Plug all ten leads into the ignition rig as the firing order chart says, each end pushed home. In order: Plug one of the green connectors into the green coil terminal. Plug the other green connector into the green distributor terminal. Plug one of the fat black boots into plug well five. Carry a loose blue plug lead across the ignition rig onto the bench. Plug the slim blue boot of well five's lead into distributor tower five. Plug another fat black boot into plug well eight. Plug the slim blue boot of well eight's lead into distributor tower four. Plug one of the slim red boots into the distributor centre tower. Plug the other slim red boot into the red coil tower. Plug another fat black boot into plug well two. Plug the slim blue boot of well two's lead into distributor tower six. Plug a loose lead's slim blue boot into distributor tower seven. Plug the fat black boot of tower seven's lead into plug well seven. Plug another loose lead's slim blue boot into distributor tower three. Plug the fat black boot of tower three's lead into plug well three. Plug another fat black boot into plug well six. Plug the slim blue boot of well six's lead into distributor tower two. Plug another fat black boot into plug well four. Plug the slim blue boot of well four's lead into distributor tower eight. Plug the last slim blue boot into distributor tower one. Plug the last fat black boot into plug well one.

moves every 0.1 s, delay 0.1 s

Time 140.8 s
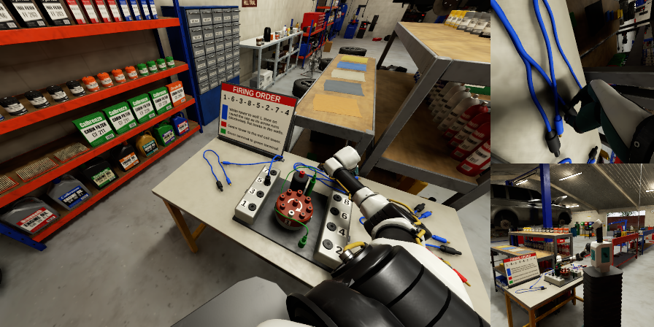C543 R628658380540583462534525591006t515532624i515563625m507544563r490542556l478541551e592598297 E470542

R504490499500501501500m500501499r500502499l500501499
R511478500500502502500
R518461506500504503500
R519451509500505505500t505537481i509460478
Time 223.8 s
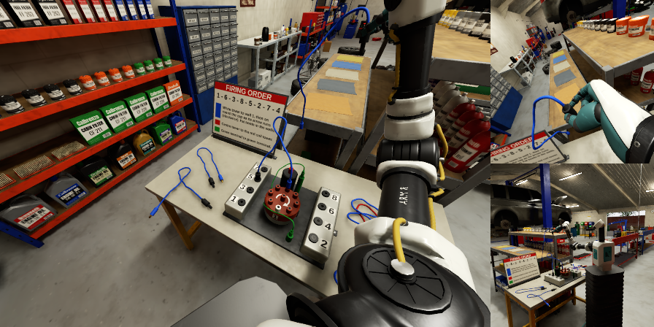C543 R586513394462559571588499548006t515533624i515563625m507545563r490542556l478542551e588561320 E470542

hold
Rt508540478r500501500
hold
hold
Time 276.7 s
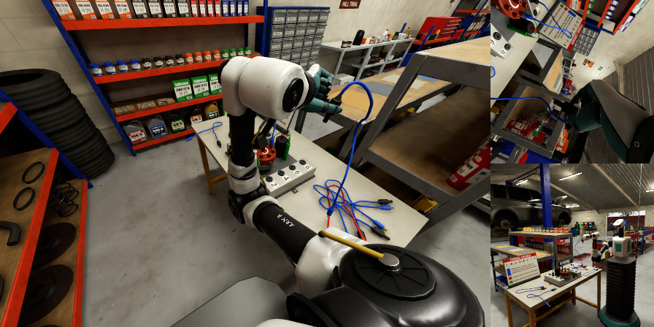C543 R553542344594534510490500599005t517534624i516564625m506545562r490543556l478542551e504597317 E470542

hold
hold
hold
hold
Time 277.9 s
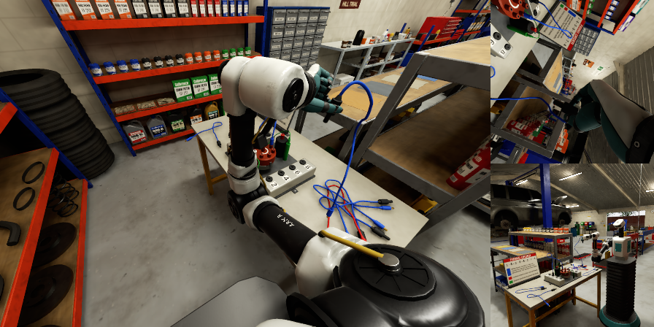C543 R553542344594534510490500599006t516533624i515563625m506545562r490543556l478542551e504597317 E470542

hold
hold
hold
hold
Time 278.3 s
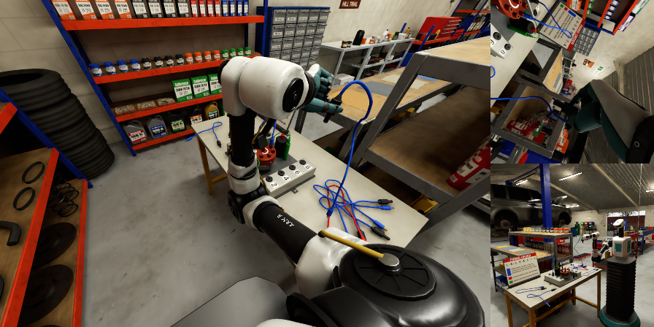C543 R553542344594534510490500599006t516533624i515563625m506545562r490543556l478542551e504597317 E470542

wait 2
R498499499
R493506505
R486516511500501500500
R481530516500502501500
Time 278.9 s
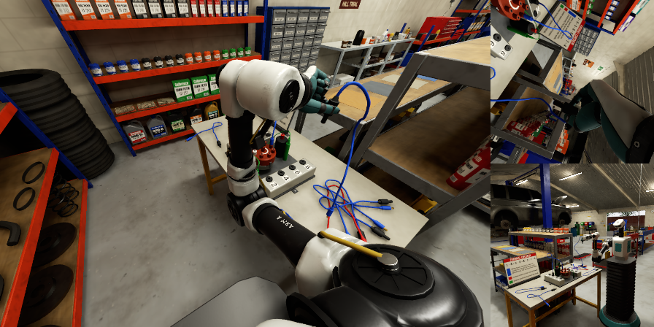C543 R550545347594534509490500600006t516533624i515563625m506545562r490543556l478542551e503600314 E470542

R480541517500503501500
R480549517500503501500
R482549516
R493548518501499500500
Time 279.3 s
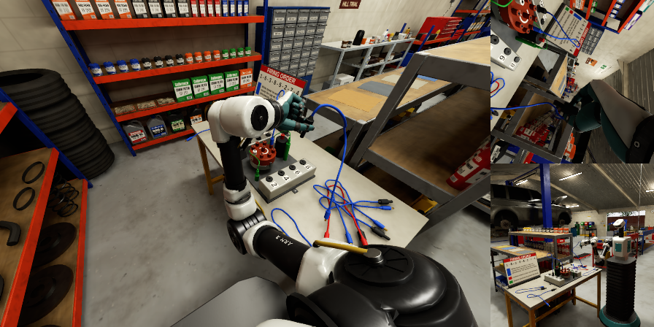C543 R543564354593535505494500600006t516533624i515563625m506545562r490543556l478542551e505615301 E470542

R507546521501495499500
R520544523501489497500
R528540523501484496500
R531537522502482496500
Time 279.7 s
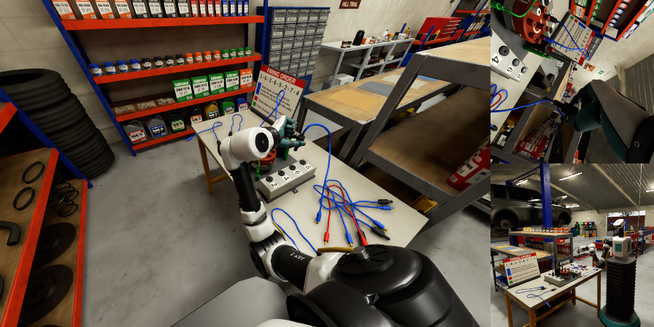C543 R549583364593532518481500598006t516533624i515563624m506545562r490543556l478542551e527627291 E470542

R531536522502481496500
R530538522501481496500
R529539522501482496500
R526540524501484497500
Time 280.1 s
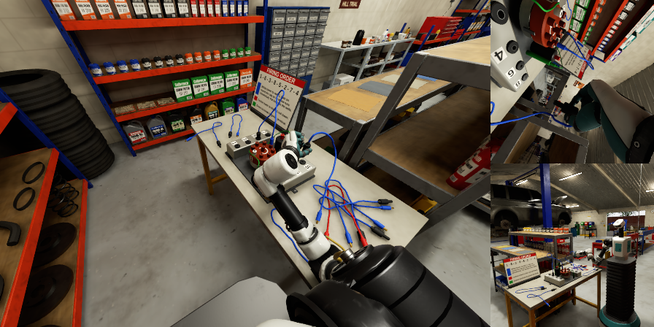C543 R562599375587526541457500590006t516533624i515563624m506545562r490543556l478542551e571624281 E470542

R522539528500485498500
R519535536500487499500
R516530542501490501500
R514530544502492502500
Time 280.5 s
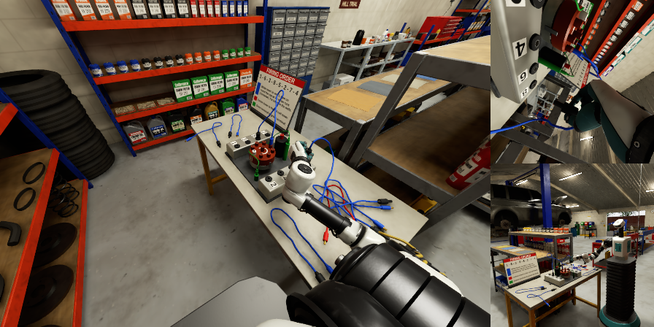C543 R570614389579525556442500582006t516533624i515563624m506545562r490543556l478542551e592609280 E470542

R511531541503494502500
R508529530502496501500
R504523516
R501512506
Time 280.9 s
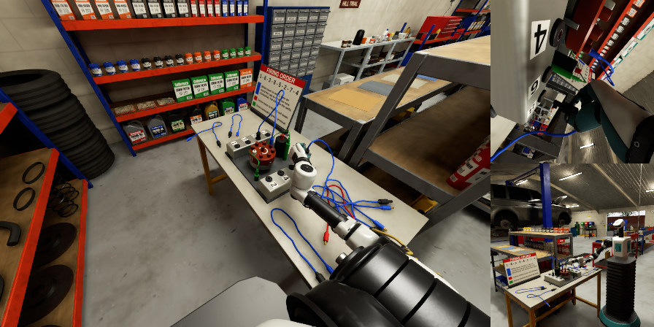C543 R574626401576525561438498578006t516533624i515563624m506545562r490543556l478542551e587613282 E470542

hold
R499498500
hold
hold
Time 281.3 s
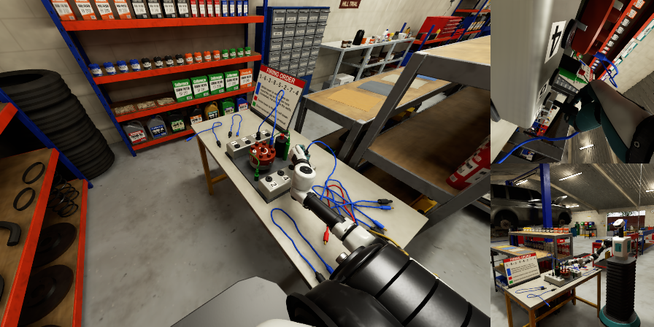C543 R575628402575525561438497578006t516533624i515563624m506545562r490543556l478542551e586614282 E470542

hold
hold
R500498500
R500498501
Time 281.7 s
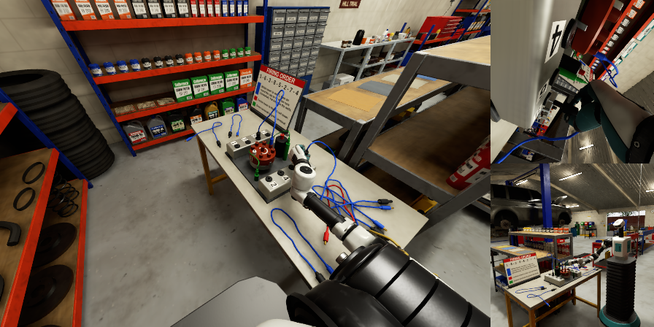C543 R575628402575525561438497578006t516533624i515563624m506545562r490543556l478542551e586613282 E470542

hold
hold
R499498499
hold
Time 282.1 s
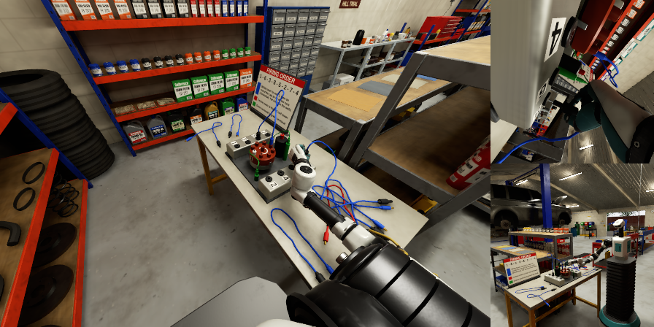C543 R575627402575525561438497578006t516533624i515563624m506545562r490543556l478542551e586613282 E470542

hold
R499501501502500495500
R499504502504500491500
R498508501504500493500
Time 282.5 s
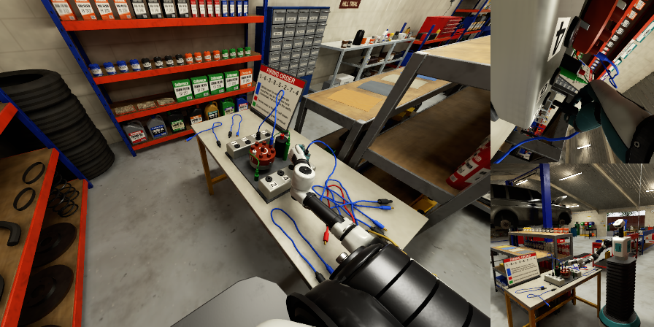C543 R575628403577519561438499578006t516533624i515563624m506545562r490543556l478542551e584615282 E470542

R498508500
R499506500
R499503500
R499502499
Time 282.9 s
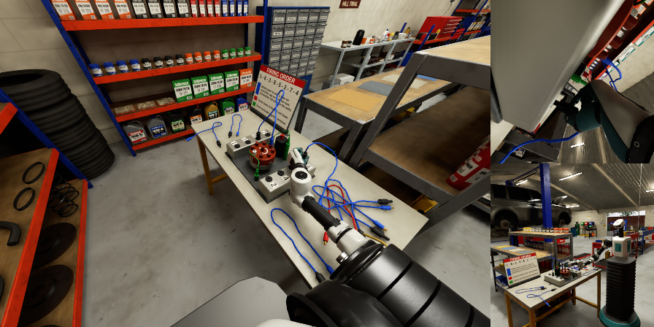C543 R575631403577516562437499578006t516533624i515563624m506545562r490543556l478542551e582617282 E470542

R499502499
hold
hold
hold
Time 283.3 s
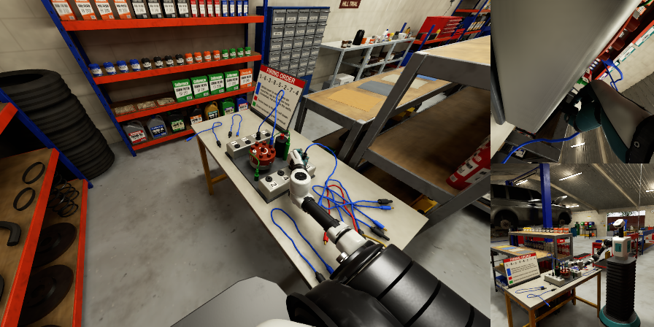C543 R574632403577516562437499578006t516533624i515563624m506545562r490543556l478542551e582617282 E470542

hold
hold
R500498499496500505500
R500497500491501510500
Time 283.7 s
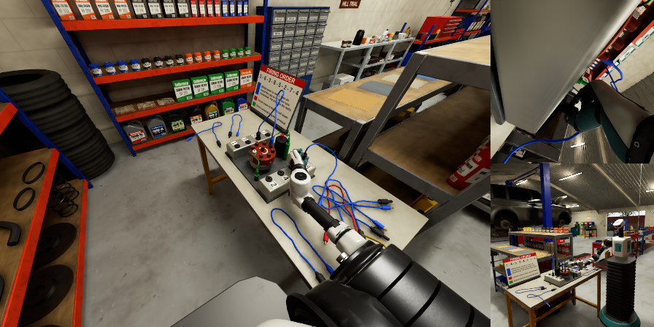C543 R575632403577519562437499578006t516533624i515563624m506545562r490543556l478542551e582617282 E470542

R500497500489501512500
R499497500489501513500
R499498499489502513500
R500498499489502513500
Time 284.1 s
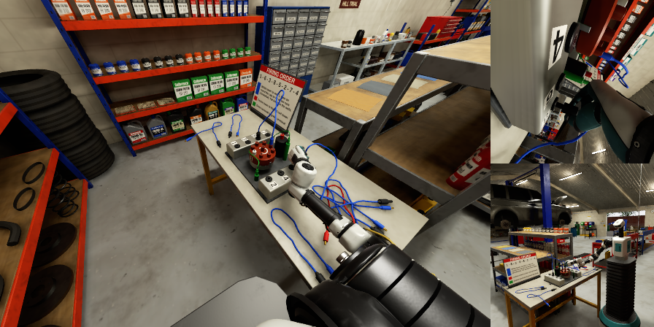C543 R575633404572541556439499579005t515534624i515563625m506545562r490543556l478542551e585613285 E470542

R500499499489501513500
R500499499489501514500
R500499499489502514500
R500500498490502513500
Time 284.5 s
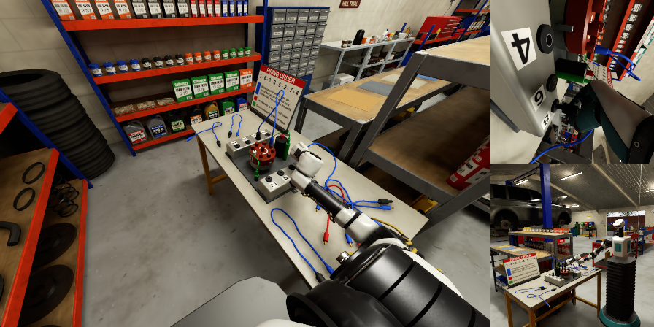C543 R575633404563561548440499580005t513534623i515564625m506545562r490543556l478542551e590607289 E470542

R500505498494504509500
R499510497498506506500
R499514496501508504500t508536481
R500516496502509502500
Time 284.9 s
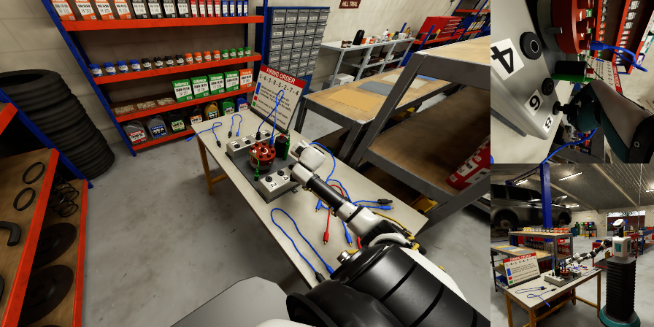C543 R575635404560568542446496584004t509536623i515564624m506545562r490543556l478542551e589608290 E470542

R499514498501510501500t511538478i509458477
R499517498499511501500
R499516498498512501500
R499514498497512500500
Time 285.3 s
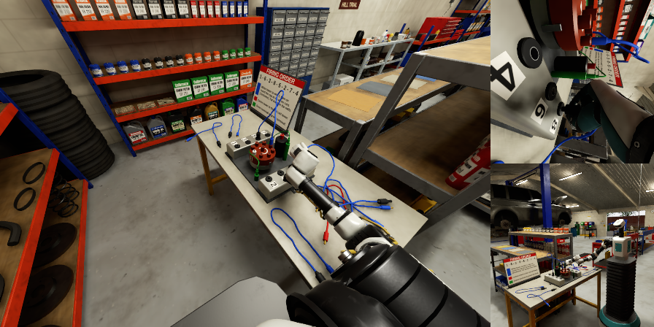C543 R575636404565567536458492590003t504537621i515565624m506545562r490543556l478542551e581614292 E470542

R499510499496508500500
R500507499494504499500
R500504499494502499500
R500501499495501498500
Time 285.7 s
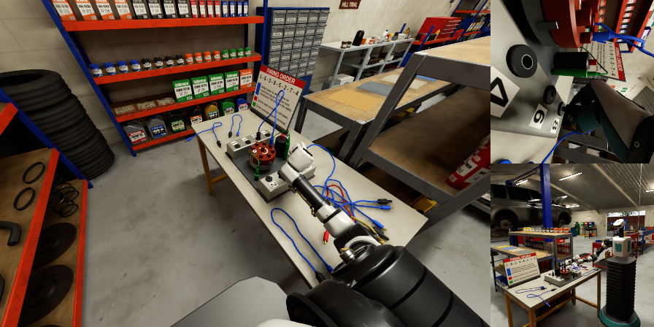C543 R575636404567568529464496593003t505537622i515565624m506545562r490543556l478542551e576615294 E470542

hold
hold
R499502499498501500500
hold
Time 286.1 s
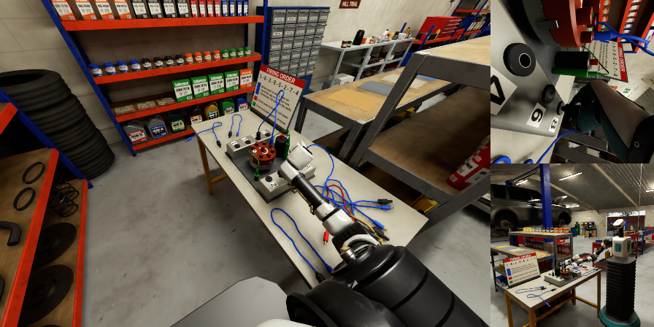C543 R575636404568568528464498593003t506536622i515565624m506545562r490543556l478542551e576615294 E470542

hold
hold
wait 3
R499500498t513534483i508461481m500500501r500500501l500500501
R499498498500500500500t510517494i504477492m500499505r500498503l501499503
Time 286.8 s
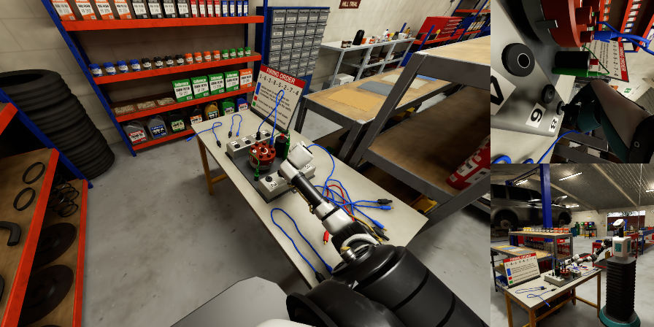C543 R575636404568568527464499593003t507536622i515565624m506545562r490543556l478542551e576615294 E470542

R499497498t509495501i501497500m500499509r500499505l501498507
Rt507488502i500506501m500499506r500498505l500498505
Rt507488502i499507501r500499504l500499503
Rt504490501i499507500m500500502r500500502l500500502
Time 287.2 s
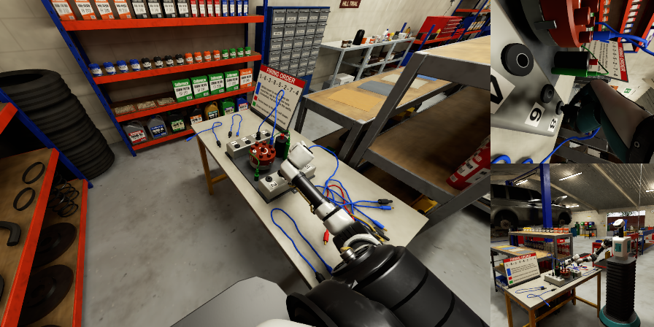C543 R575635403568568527464499593012t514528624i516567625m506544570r490541561l479539557e576615294 E470542

Rt501497500i500503500r500500502
Ri500499500m500500502r500500502l500500502
Rt499502500i500499500m500500502r500500502
Ri500499500m500500502r500500502
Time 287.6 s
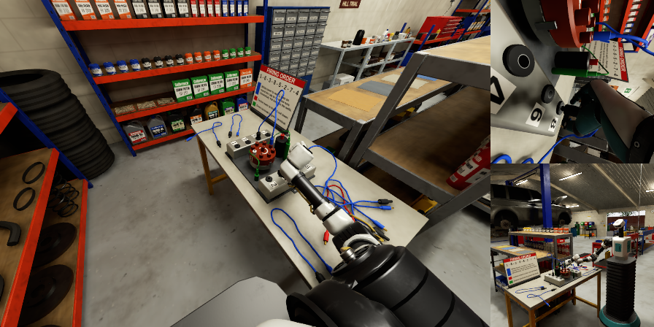C543 R575635403568568527464499593020t516522624i515571626m507543572r490541564l478539559e576615294 E470542

Rm500500502
Rr500499501
hold
hold
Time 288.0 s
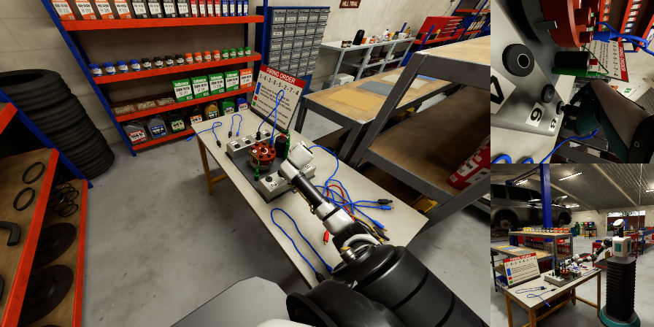C543 R575635403568568527464499593018t515523625i515571625m507543574r490540566l478539559e576615294 E470542

hold
hold
R499496499500500498500
R498494500500500497500
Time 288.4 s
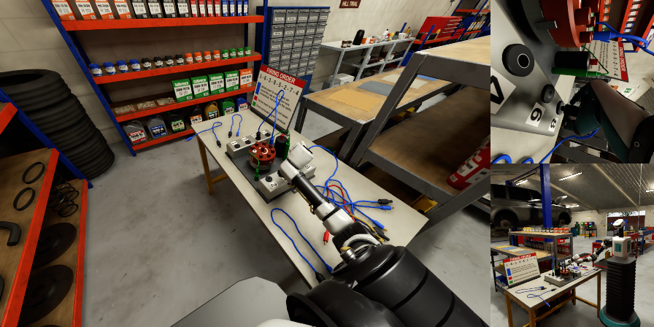C543 R575635403568568527464499593019t515523625i515571625m507543574r490540566l478539559e576615294 E470542

R497492501500500496500
R497493501501500496500
R498495501
R499497500
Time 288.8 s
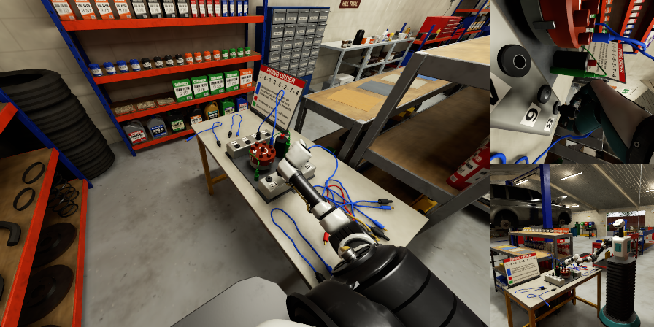C543 R574633404572564527464500593019t515523625i515571625m507543574r490540566l478539559e573616295 E470542

R499497499500500500500
R499498499t500505500i500495500
hold
Rt500505500i500495500
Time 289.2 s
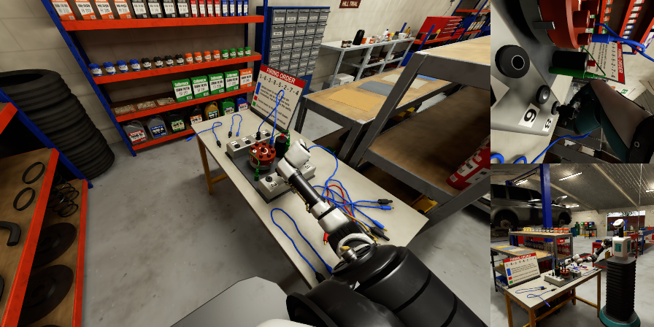C543 R574633404572564527464500593014t515526625i515568626m507543574r490540566l478539559e573616295 E470542

Rt500505500i500494500
Rt500500499i500495500
Rt500499500i500494500
Rt500508498i501492498
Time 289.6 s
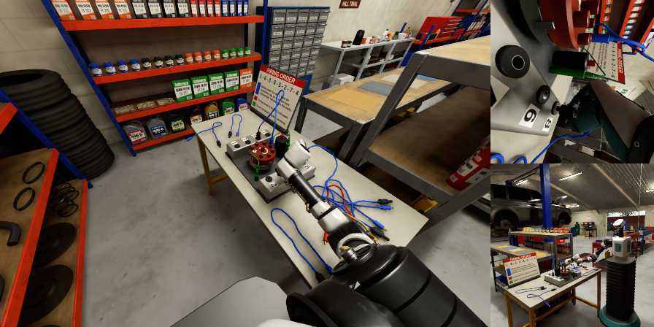C543 R574633404572564527464500593011t515527624i515563626m507543574r490540566l478539559e573616295 E470542

Rt502527491i504477490m500500498r500501498l501500498
Rt505542481i508464480m500500497r500500497
Rt506545477i509461476m500500497l501500497
Ri509461476m500500497r500500497
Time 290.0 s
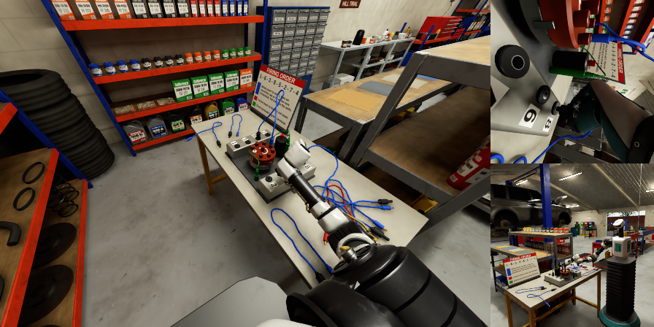C543 R574633404572564527464500593007t515530624i516561625m507544571r490540563l479539557e573616295 E470542

Rm500500497r500500497l501500498
Ri509460476m500500497r500500497l500500498
Rt506543477m500500497r500500497l500500498
hold
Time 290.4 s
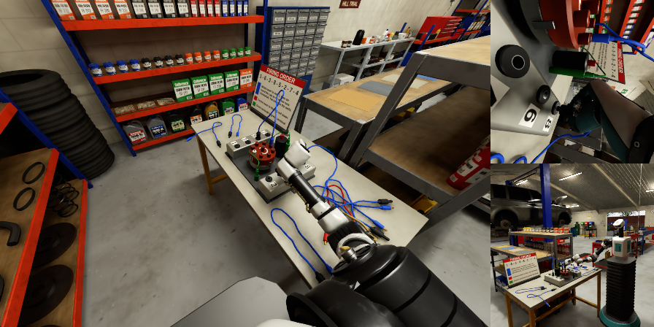C543 R574633404572564527464500593006t515531624i515561625m507544567r490540559l479539554e573616295 E470542

Rm500500497r500501497l500501498
hold
Rm500500497l500501498
hold
Ri509459475m500501498r499501499l500501499
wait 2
R500498499499497503500r500502499
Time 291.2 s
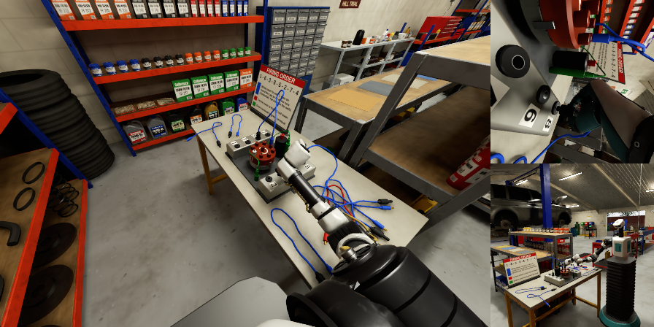C543 R574633404572564527464500593007t515531624i516561625m507545563r490541557l478541551e573616295 E470542

R500498498498495505500
R501502498500493504500
R500507497502493503500
R500511496503492502500
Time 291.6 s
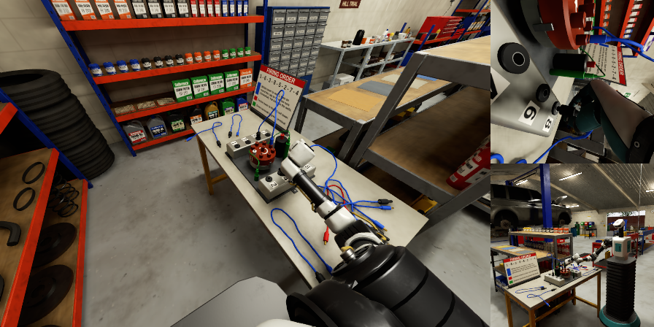C543 R574633404567567532458498591007t514531624i515562625m507545563r490543556l478542551e580613293 E470542

R501514496502492502500
R501517497500491502500
R502519497499490502500t511540479
R502517498498489501500t511541478
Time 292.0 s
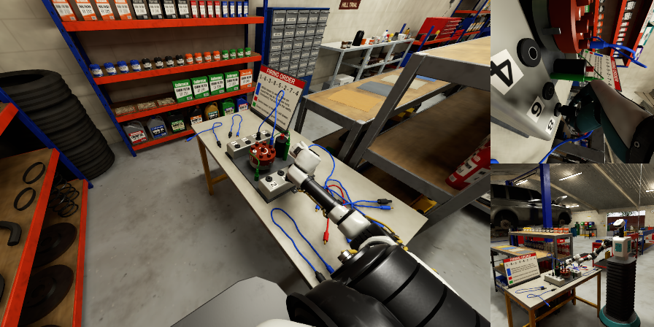C543 R574636404561567543447494585006t509533623i515563625m507545563r490543556l478542551e588609290 E470542

R502510499498490500500
R501506499497493499500
R501502500496497499500
R501499502495500498500
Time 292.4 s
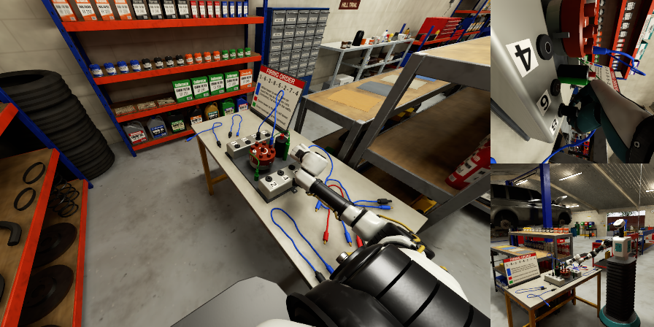C543 R574636404555567549437495578006t509533623i515563625m507545563r490543556l478542551e593604289 E470542

R500497502496500498500
R499497501
R499497501499500499500
hold
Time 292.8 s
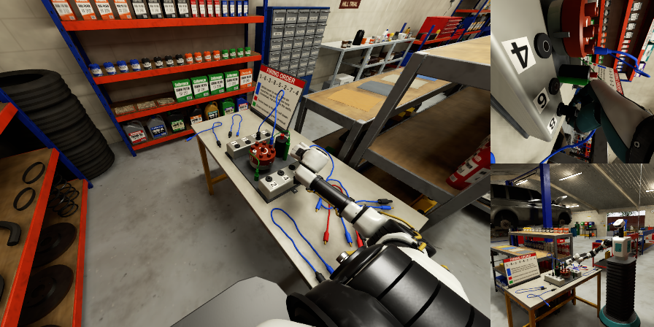C543 R574636404556568547437499578006t512532623i516563625m507545563r490543556l478542551e592604289 E470542

R499498500t507541478
hold
hold
R500496499
Rt503522492i504476491
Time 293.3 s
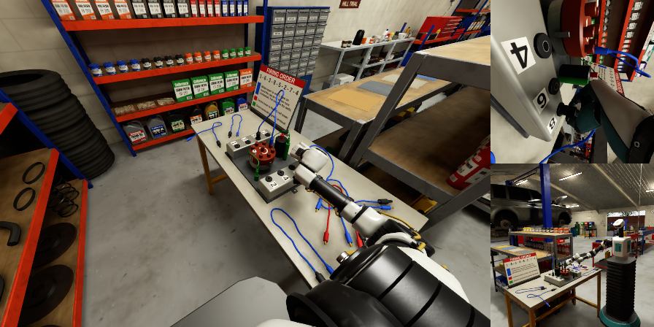C543 R574636403557568546437499578006t512532623i516563625m507545563r490543556l478542551e592604289 E470542

R500498499500500500500t500499500i500499500
R499499499t499498500i499502500
Rt499496500i498504500
Rt500491500i499509500m500499503r500499502l500499501
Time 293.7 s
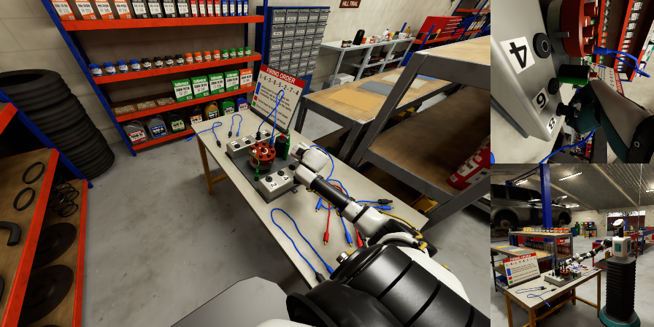C543 R574636403556568546437499578010t512529624i516565626m507545563r490543556l478542551e592604289 E470542

Rt502491500i499509499m500499506r500497503l500499504
R497496497t503494501i500504500r500499505l500499503
R493489494t503499501m499500506r500499503l501499505
R488480490m499500506r500501505l500500503
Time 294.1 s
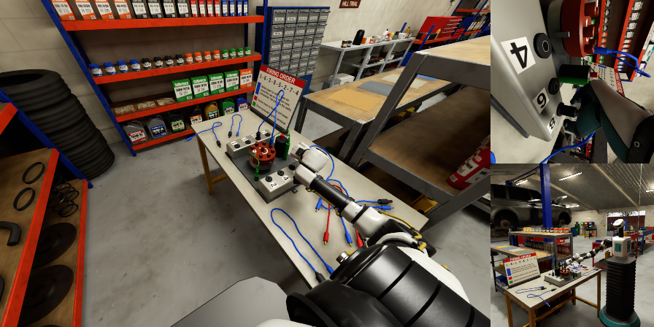C543 R573635403557568546437499578022t514521624i515573625m507544568r490541560l478540554e593603289 E470542

R484472486i500499500r500499505l500500503
R481468484r500499505l500500502
R481466484
R484470486m500500501
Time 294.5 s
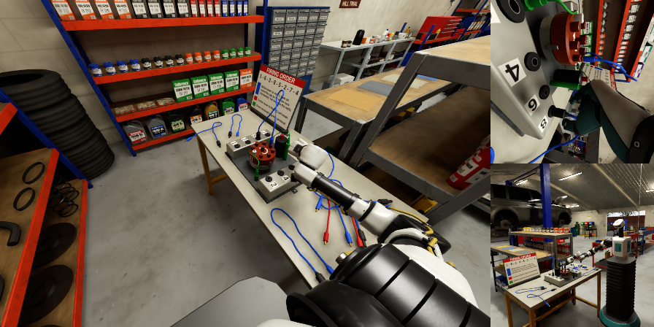C543 R567624398556568546437499578020t515522625i515572626m506543573r490540566l478540558e599595290 E470542

R488477490l501500501
R492485494
R496493497l501499501
hold
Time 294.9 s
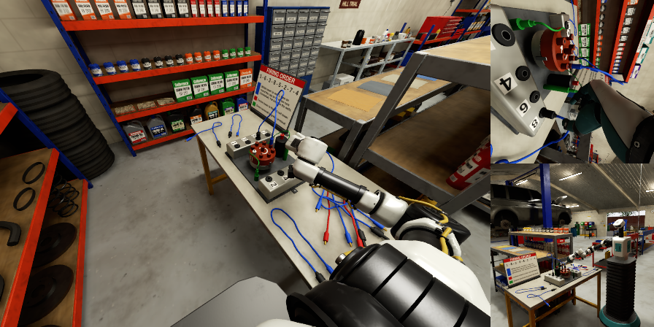C543 R563616394557568546437499578020t515522625i515572626m506543574r490540566l479540559e601589292 E470542

hold
hold
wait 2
R498498500
hold
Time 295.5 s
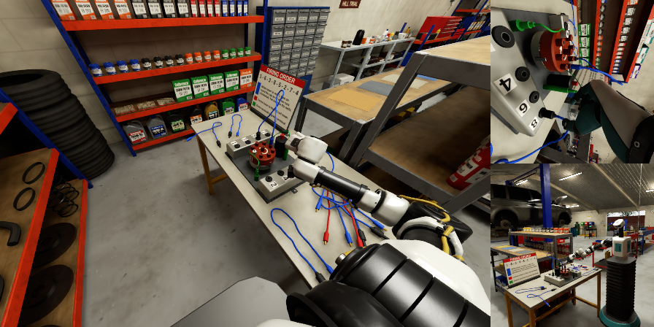C543 R563616394557568546437499578020t515522625i515572626m506543574r490540566l479539560e601589292 E470542

R498499500
hold
hold
hold
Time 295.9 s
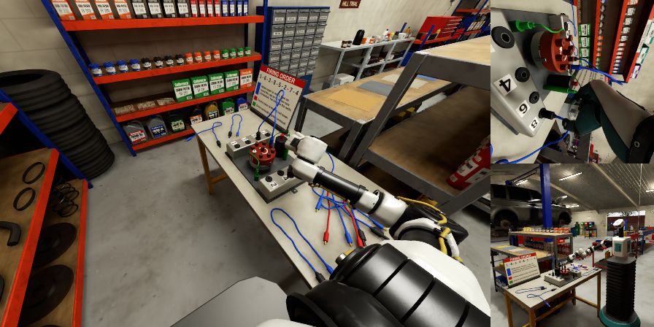C543 R563616394557568546437499578020t515522625i515572626m506543574r490540566l479539560e601590292 E470542

Rt500499500i500501500
Rt500492501i499510501
Rt500480501i499522501
Rt500471499i500526499
Rt500474497i500523496
Ri501514497
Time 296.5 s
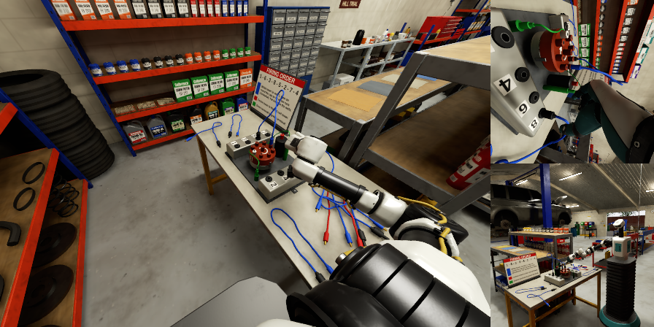C543 R563616394557568546437499578055t515499625i515596626m506543574r490540566l479539560e601590292 E470542

hold
hold
Rt500499500
hold
